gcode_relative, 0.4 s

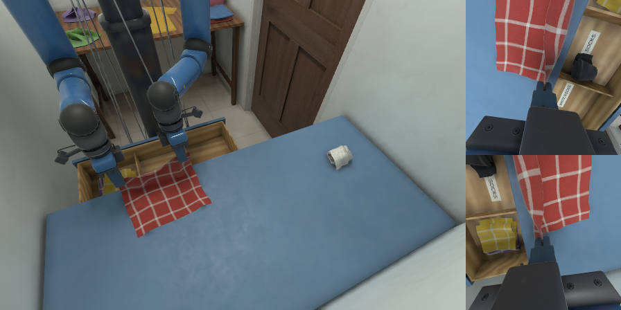R 416 -171 847, 18 1 -98, 98 8 18, 2. L 401 25 845, 18 2 -98, -98 -8 -18, 2. Base. Camera 868 -17 1444, -55 27 -79, 41 91 2

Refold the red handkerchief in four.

T1 G91 G1 X28.3 Y1.8 Z8.0 A-0.3 B3.5 C-0.1 S0.0
T2 G91 G1 X27.8 Y1.5 Z7.7 A0.0 B3.4 C-0.1 S0.0
